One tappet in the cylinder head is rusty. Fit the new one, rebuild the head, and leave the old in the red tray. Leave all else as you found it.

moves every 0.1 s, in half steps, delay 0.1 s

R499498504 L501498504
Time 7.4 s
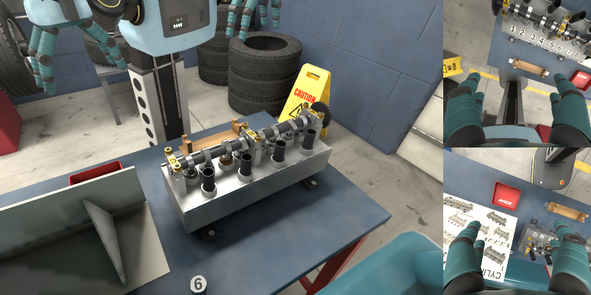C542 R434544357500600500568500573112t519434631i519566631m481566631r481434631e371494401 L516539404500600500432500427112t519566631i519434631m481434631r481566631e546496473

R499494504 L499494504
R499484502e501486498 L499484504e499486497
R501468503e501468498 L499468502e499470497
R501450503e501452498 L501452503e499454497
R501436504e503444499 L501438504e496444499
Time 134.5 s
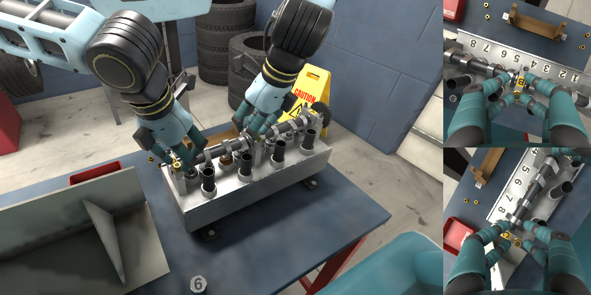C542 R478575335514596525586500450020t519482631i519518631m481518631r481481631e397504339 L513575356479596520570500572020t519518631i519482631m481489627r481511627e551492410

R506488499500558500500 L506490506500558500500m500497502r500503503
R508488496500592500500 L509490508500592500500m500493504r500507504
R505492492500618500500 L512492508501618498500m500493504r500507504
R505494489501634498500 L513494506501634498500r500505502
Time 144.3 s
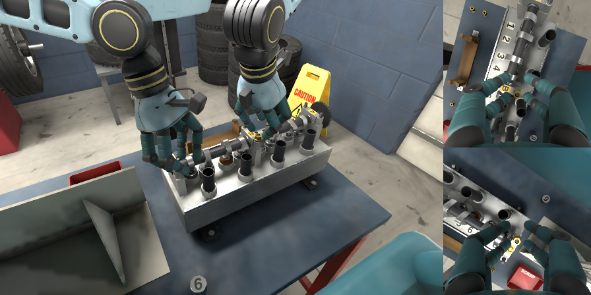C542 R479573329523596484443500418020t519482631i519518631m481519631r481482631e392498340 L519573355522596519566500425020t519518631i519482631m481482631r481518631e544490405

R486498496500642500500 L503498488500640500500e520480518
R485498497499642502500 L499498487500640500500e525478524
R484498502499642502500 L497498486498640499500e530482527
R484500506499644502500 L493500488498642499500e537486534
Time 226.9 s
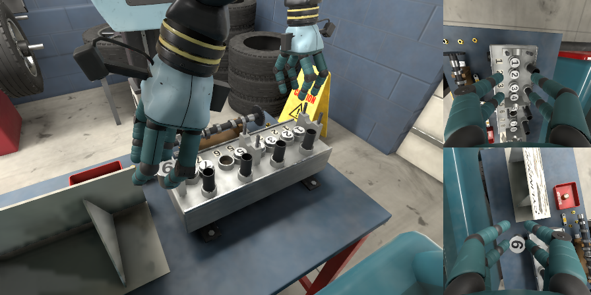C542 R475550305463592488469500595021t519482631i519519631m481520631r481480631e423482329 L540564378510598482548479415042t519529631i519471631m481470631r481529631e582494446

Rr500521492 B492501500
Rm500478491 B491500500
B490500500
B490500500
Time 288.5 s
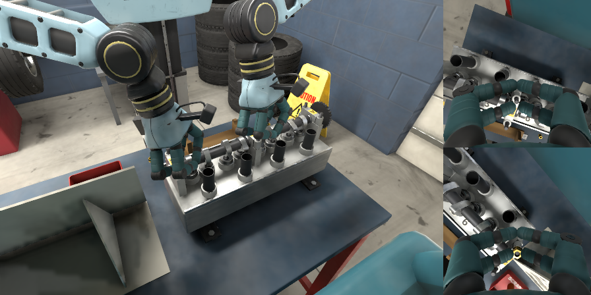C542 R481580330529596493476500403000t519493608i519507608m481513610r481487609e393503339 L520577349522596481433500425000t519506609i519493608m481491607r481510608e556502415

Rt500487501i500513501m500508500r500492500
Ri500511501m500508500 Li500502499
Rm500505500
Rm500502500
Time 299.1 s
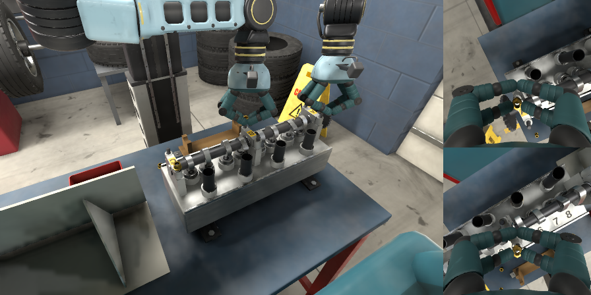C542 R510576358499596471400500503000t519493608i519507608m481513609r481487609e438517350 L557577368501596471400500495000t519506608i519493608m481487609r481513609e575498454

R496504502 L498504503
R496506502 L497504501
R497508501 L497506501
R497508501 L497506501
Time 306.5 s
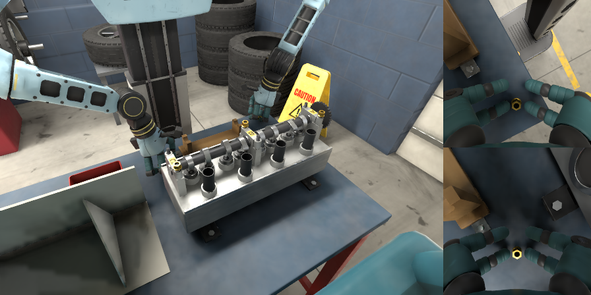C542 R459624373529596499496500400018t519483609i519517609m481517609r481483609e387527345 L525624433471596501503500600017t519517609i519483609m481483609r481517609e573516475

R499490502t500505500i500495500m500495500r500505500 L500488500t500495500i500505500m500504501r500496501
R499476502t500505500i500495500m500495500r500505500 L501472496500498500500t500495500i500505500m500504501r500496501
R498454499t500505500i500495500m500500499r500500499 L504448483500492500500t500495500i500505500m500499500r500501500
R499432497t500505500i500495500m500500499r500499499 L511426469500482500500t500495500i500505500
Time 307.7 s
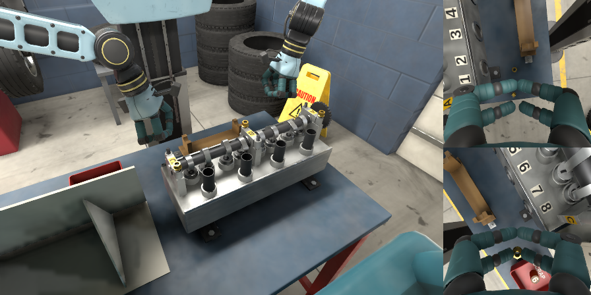C542 R463587364529596499497500400000t519494608i519507608m481513609r481487609e380506342 L535588410473596489463500593000t519506609i519493609m481490607r481510607e573506483

R553434403 L546428374500452500500
R551460409t500501499 L543454382500458500500i500502499e515488414
R538486429t500501500m500497498r500504498 L533484411498468499500
R525504452 L520506441498478499500
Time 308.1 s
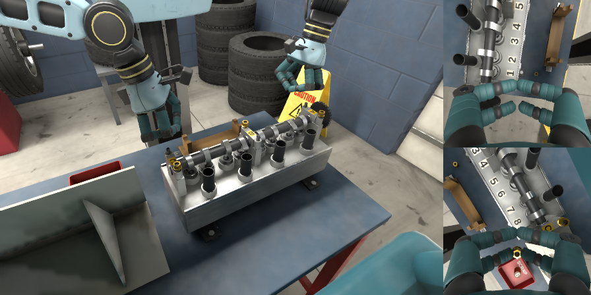C542 R472575349529596500497501400000t519494608i519507608m481512609r481487609e383499341 L543575390476596483439499580000t519506609i519493609m481491608r481510608e575504471

R512510475 L511514469t500499499
R506510487 L506512484
hold
L501504498498498499500
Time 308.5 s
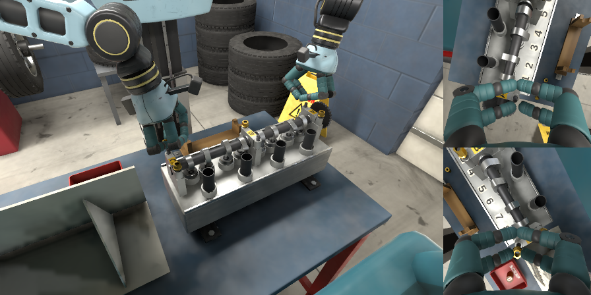C542 R475576343529596500497500400000t519494609i519507608m481513609r481487609e386500340 L546576382478596481432499574000t519506609i519493609m481491608r481510608e576504465

hold
hold
Li500501499
hold
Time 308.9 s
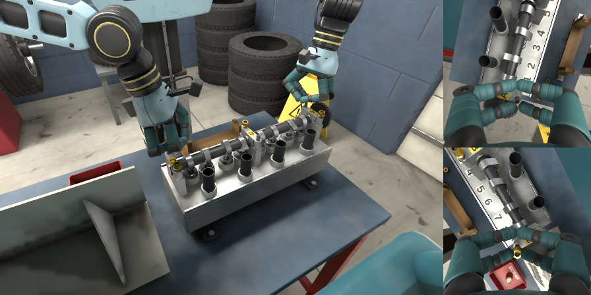C542 R476576342529596499497500400000t519494609i519507608m481513609r481487609e387500340 L546577382479596480432500573000t519506609i519493609m481491608r481510608e576504464

Lt500499499
hold
Rt500501499i500499499
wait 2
R498500503
R499500504
R499502504i500498499
R499504504
R499506502
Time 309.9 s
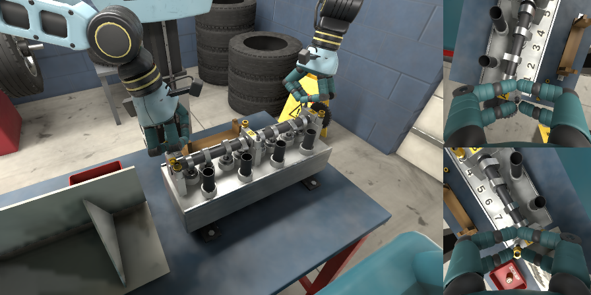C542 R476577343529596499497500400000t519494608i519507609m481513609r481487609e387500340 L546577382479596480432500573000t519506609i519493609m481491608r481510608e576504464

R497508501
R497508501
R497508501500502500500
R497506501500508500500
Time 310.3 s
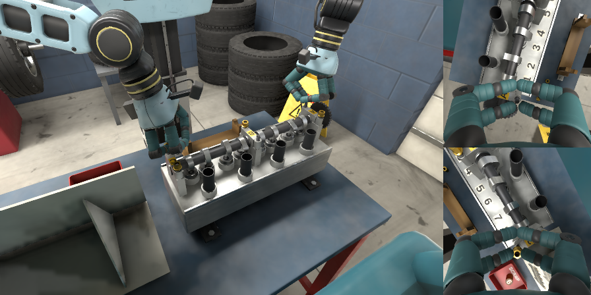C542 R476578343529596499497500400000t519494608i519507609m481513609r481487609e387501340 L546577382479596480432500573000t519506609i519493609m481491608r481510608e576504464

R498506499500520500500
R497506493500544500500e507498497
R495504489500570500500
R495502487498586499500
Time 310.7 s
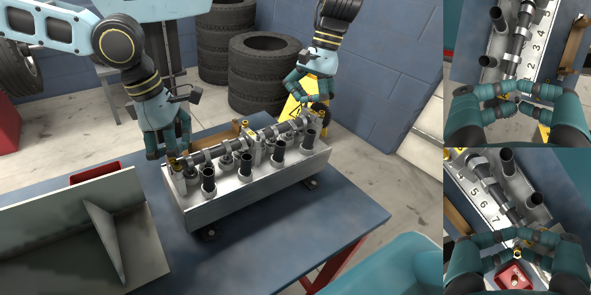C542 R475579342528596495482500402000t519494608i519507609m481513609r481488609e387501340 L546577382479596480432500573000t519506609i519493609m481491608r481510608e576504464

R492500487498590499500
R494500491498566499500m500496498
R495500497498538499500
Ri500499499
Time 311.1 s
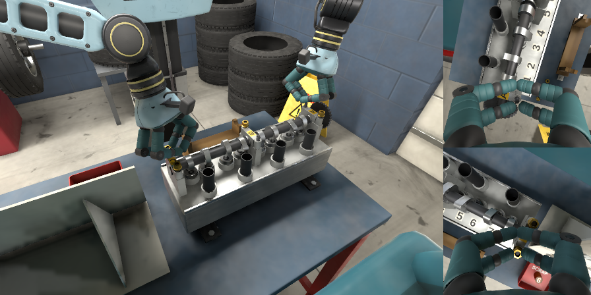C542 R475580339524596483442500419000t519494609i519507609m481513610r481488609e389502340 L546577382479596480432500573000t519506609i519493609m481491608r481510608e576504464

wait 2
Ri500498499
R499498502500500500500t500500499i500500499m500497498r500502499
Rt500494500i500505500m500501498r500497499
Rt500488501i500512501m500506499r500493500
Rt500487501i500513501m500507500r500492500 Li500502499
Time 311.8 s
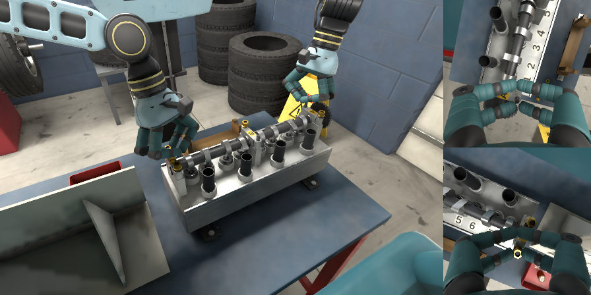C542 R474580339523596482439500421000t519493608i519507608m481513610r481488609e390502340 L546577382479596480432500573000t519506609i519493609m481491608r481510608e576504464

Rm500507500r500493500
Rm500504500r500496500
Rt500498500
hold
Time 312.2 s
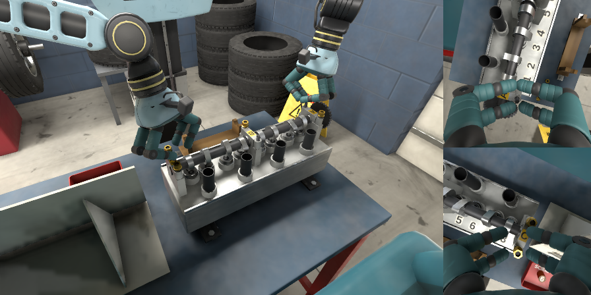C542 R474579339523596482439500421025t519480609i519520609m481521609r481479609e390502340 L546577382479596480432500573000t519506609i519493609m481491608r481510608e576504464

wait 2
L494484508500484500500t500501499i500500499
L489474519501466498500t500506500i500494500m500495501r500504501
L483478532502436497500t500512500i500488500m500491501r500509501
L475492544505414496500t500513501i500487501m500490502r500510502
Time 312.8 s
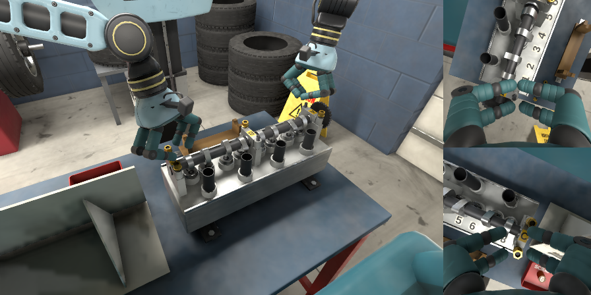C542 R475580339523596482439500421026t519479609i519521609m481521609r481479609e390502340 L545575383481596478424500565003t519509608i519490608m481489608r481511608e576504466

L471510550506394499500m500493501r500507501
L469520554506382499500t500504500i500496500
L470530552507376500500
L471536550507374500500
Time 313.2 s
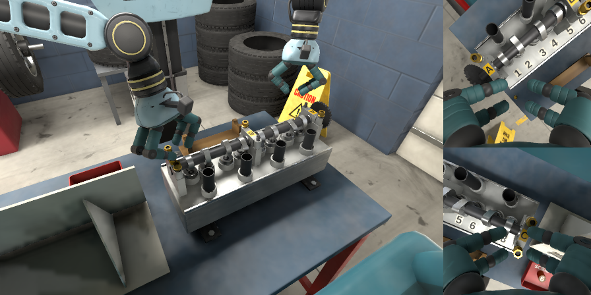C542 R474579339523596482439500421026t519479609i519521609m481521609r481479609e390502340 L541576391497597475401500512024t519520609i519480609m481481609r481520609e575504472

L474542545506374502500e502516465
L475546541505374503500
L477550538507374504500
L478554540506374506500
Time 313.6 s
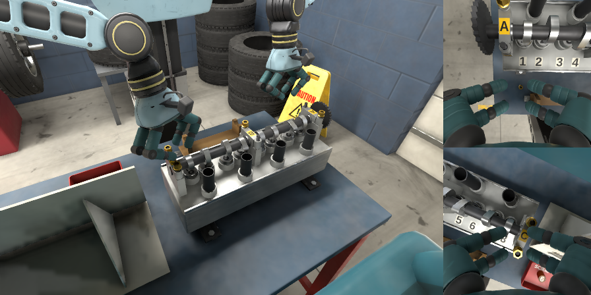C542 R474579339523596482439500421026t519479609i519521609m481521609r481479609e390502340 L538583399511598482417499444024t519520609i519480609m481480609r481520609e575507468

L479554539506374506500
L479554539503374507500
L480554537503376507500e496532478
L480560537500378507500e493534486
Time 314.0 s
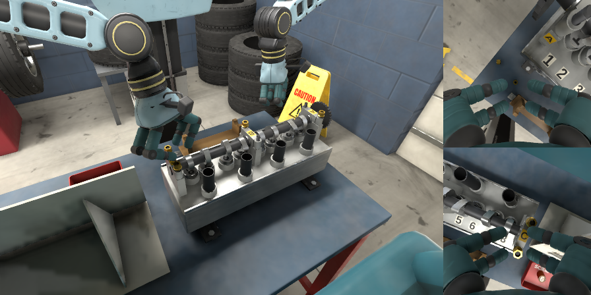C542 R474579339523596482439500421026t519479609i519521609m481521609r481479609e390502340 L535592405515599495473500404024t519520609i519480609m481480609r481520609e575513462

L484578535500392507500e489540488
L487598527499410504500e488544485
L493608514499442504500
L499606502
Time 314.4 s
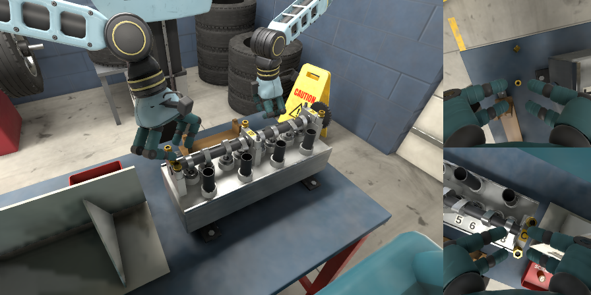C542 R474579339523596482439500421026t519479609i519521609m481521609r481479609e390502340 L532606410512599504532500405024t519520609i519480609m481480609r481520609e573519460

L502586497
L503562495
L502536497498500499500
L501520498
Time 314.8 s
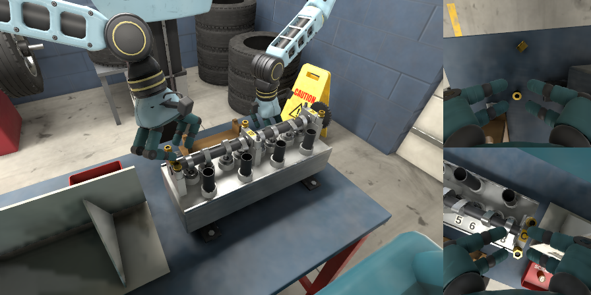C542 R474579339523596482439500421026t519479609i519521609m481521609r481479609e390502340 L533620409511599505539501408024t519520609i519480609m481480609r481520609e571526456

hold
hold
hold
hold
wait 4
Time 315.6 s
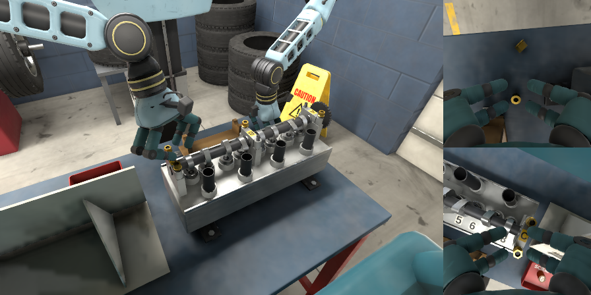C542 R474579339523596482439500421026t519479609i519521609m481521609r481479609e390502340 L533621409511599505539500408024t519520609i519480609m481480609r481520609e570527455

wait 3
L502502504500508500500
L505504503500516500500
L503508502500516500500
L501512503
L499512502
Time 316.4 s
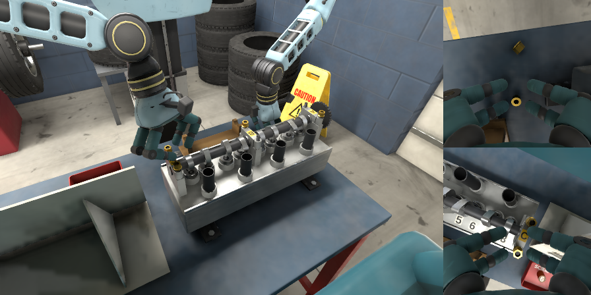C542 R474579339523596482439500421026t519479609i519521609m481521609r481479609e390502340 L534622409512599504534500406024t519520609i519480609m481480609r481520609e570527455

L499512502
L499510502
hold
L499504502
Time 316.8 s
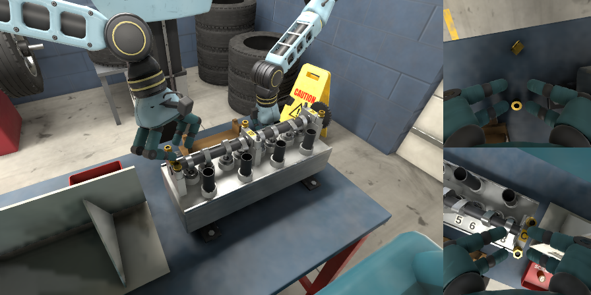C542 R474579339523596482439500421026t519479609i519521609m481521609r481479609e390502340 L534624409512599504532500405024t519520609i519480609m481480609r481520609e570528455

hold
hold
Lt500495500i500505500m500505500r500495500
hold
Lt500495500i500505500m500505500r500495500
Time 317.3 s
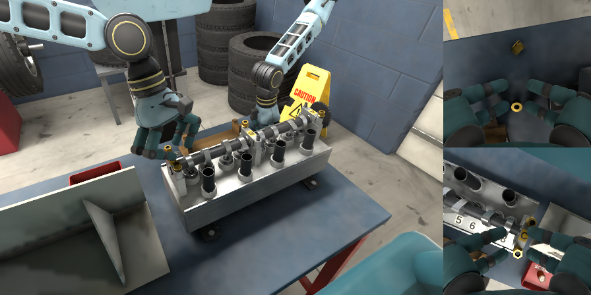C542 R474579339523596482439500421026t519479609i519521609m481521609r481479609e390502340 L534625409511599504532500405020t519518609i519482609m481482609r481518609e570528455

Lt500495500i500505500m500505500r500495500
Lt500495500i500505500m500505500r500495500
Lt500495500i500505500m500505500r500495500
Lt500495500i500505500m500499500r500501500
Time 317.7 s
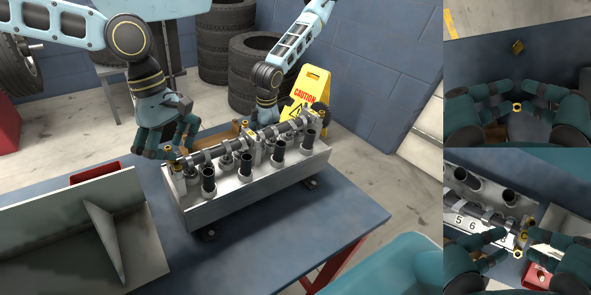C542 R474579339523596482439500421026t519479609i519521609m481521609r481479609e390502340 L534625409511599504532500405008t519512609i519488609m481487609r481513609e570528455

Lt500495500i500505500
R499500502 Lt500495500i500505500
Lt500496500i500505500
Lt500500499i500501498m500503498r500497498
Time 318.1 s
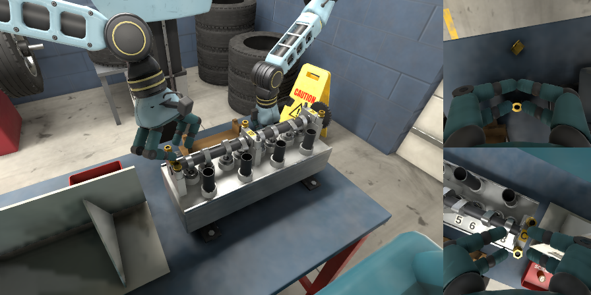C542 R474580339523596482439500421026t519479609i519521609m481521609r481479609e390502340 L534625409511599504532500405000t519506609i519493609m481486609r481514609e570528455

hold
Lm500503499r500497499
Lt500499499i500502499m500504499r500496499
Lt500497499i500504498m500506498r500494498
L499498502m500506497r500494497
L499496502t500499499i500502499m500504498r500496498
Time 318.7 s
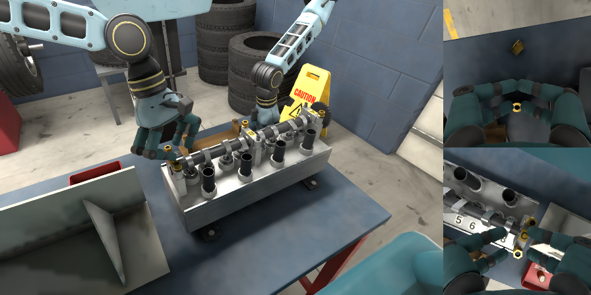C542 R474580339523596482439500421026t519479609i519521609m481521609r481479609e390502340 L534625410511599504532500405000t519506608i519493608m481488609r481512609e570528455

L499494502t500499500m500503499r500497499
L499490502
L499488502r500497498
L499486502t500499499m500503498
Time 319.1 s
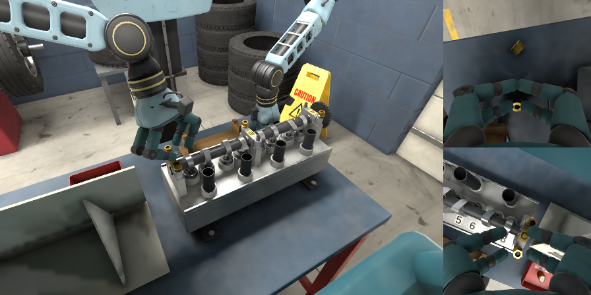C542 R474580339523596482439500421026t519479609i519521609m481521609r481479609e390502340 L534624410512599504532500405000t519506609i519493608m481487610r481513610e570528455

L499484502
L499484502
L499486502
L500488500
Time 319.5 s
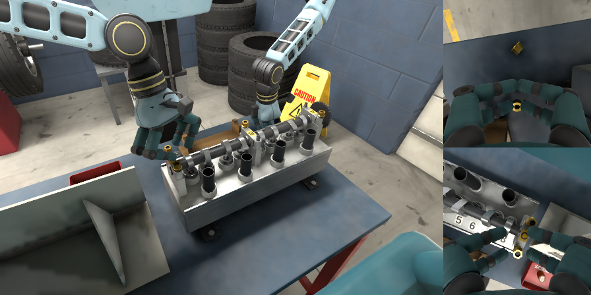C542 R474580339523596482439500421026t519479609i519521609m481521609r481479609e390502340 L534622410512599504532500405000t519506608i519493608m481487610r481513609e570526456

hold
Li500501499
Lt500500499
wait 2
L499494516499512497500t500499500
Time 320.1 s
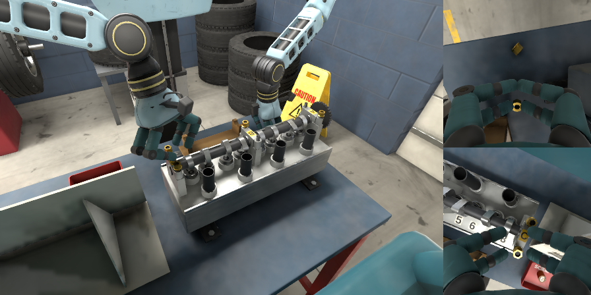C542 R474580339523596482439500421026t519479609i519521609m481521609r481479609e390502340 L534620409512599504532500405000t519507608i519493608m481487610r481513609e571526456

L499488531501528496500
L499482545501550491500e509482523
L498478549502566489500e510476524
L495482543501578488500
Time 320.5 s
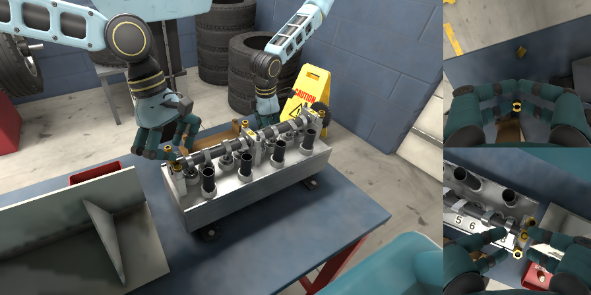C542 R474580339523596482439500421026t519479609i519521609m481521609r481479609e390502340 L534619414515599502515500401000t519507608i519493608m481487610r481513609e571524458

L493486529499584490500
L492492516499588490500
L489494509498588492500
L488494507497588493500
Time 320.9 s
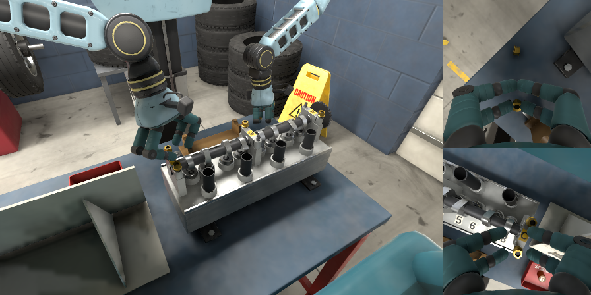C542 R474580339523596482439500421026t519479609i519521609m481521609r481479609e390502340 L533616418519598494474500403000t519507608i519493608m481487610r481513609e573522462

L488494507497588493500
L488496504494588494500
L487496505494584494500e499494540
L486496503495566497500e495506554
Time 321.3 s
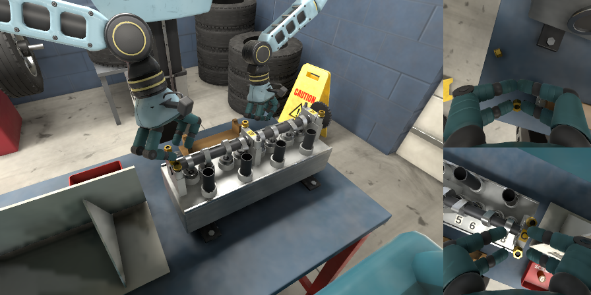C542 R474580339523596482439500421026t519479609i519521609m481521609r481479609e390502340 L531616419517597482426500432000t519507608i519493608m481487610r481513609e573520465

L492496502496548499500e484520571
L493498500497534501500e475532580
L497498501497526501500e467536584
L499498502497524501500e459540586
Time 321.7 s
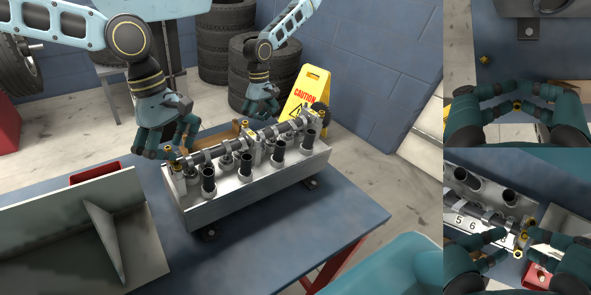C542 R474580339523596482439500421026t519479609i519521609m481521609r481479609e390502340 L529615418511596476410499456000t519507608i519493608m481487610r481513609e571522475

L502498504497524498500e452540586
L502498504497522498500e445540586
L503498509495532497500e451524573
L502498511493550496500e476496549
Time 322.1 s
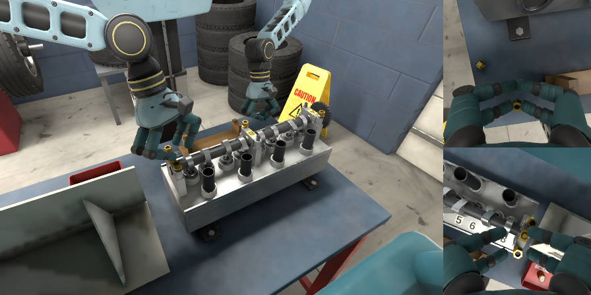C542 R474580339523596482439500421026t519479609i519521609m481521609r481479609e390502340 L529615418507596473405499469000t519507608i519493608m481487610r481513609e564529489

L498498511491570496500
L494496506489582498500
L493496503480580501500
L495494504465572505500
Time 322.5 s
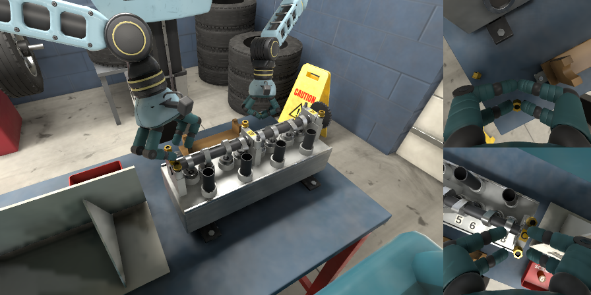C542 R474580339523596482439500421026t519479609i519521609m481521609r481479609e390502340 L529615419499595469400500501000t519506608i519493608m481487610r481513609e563526494

L491492503456556511500e516438506
L491492506461534512500e494466527
L496494507469516510500e479490539
L502496508476506508500e474500543
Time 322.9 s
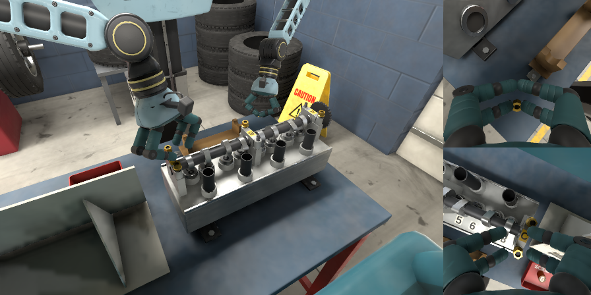C542 R475580339523596482439500421026t519479609i519521609m481521609r481479609e390502340 L527613419481586452407499536000t519506608i519493608m481487610r481513609e566516495

L504496508478502507500
L503498507478500507500
L501498506480500508500
L499498504477500509500
